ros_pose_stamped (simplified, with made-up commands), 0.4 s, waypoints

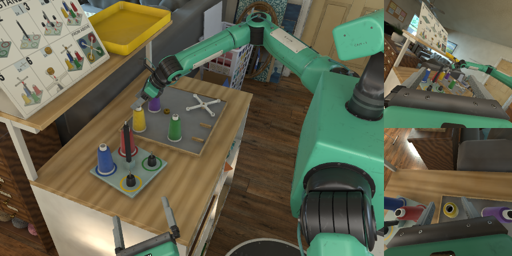R 758 -209 147, 62 17 -77, 26 -97 -1, 68. L 464 304 249, 62 -76 20, -77 -53 36, 110. Base. Camera 243 677 865, 23 -73 -64, -93 -35 7
right_pose: {position: {x: 0.7582, y: -0.2089, z: 0.1466}, orientation: {x: -0.932, y: -0.122, z: -0.337, w: 0.047}}
right_gripper: {position: 0.0676}
left_pose: {position: {x: 0.4640, y: 0.3044, z: 0.2492}, orientation: {x: 0.613, y: -0.159, z: 0.625, w: 0.457}}
left_gripper: {position: 0.1100}
base: {forward: 0.0000, left: 0.0000, turn_left: 0.000}

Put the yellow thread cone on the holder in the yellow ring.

right_pose: {position: {x: 0.7572, y: -0.2079, z: 0.0873}, orientation: {x: -0.932, y: -0.119, z: -0.339, w: 0.045}}
left_pose: {position: {x: 0.4640, y: 0.3043, z: 0.2493}, orientation: {x: 0.613, y: -0.159, z: 0.625, w: 0.457}}
base: {forward: 0.0001, left: 0.0001, turn_left: 0.000}
